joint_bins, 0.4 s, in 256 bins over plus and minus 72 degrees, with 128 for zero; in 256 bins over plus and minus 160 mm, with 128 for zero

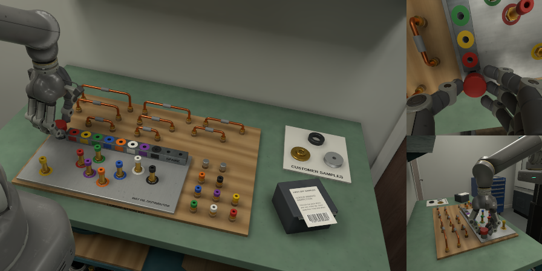R joints -68 73 -64 100 56 73 146, 569 226 73, 0 0 -100, -98 18 0, 37, tips 0 -30 176, 30 24 177, 0 30 178, -30 24 177. Torso joints 926. Base. Camera -120 -318 758, 75 13 -65, 26 -96 9

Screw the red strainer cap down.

128 129 127 128 128 129 132 61 128 121 130 128 128 128 128 135 129 128 128 128 128 128 128 128
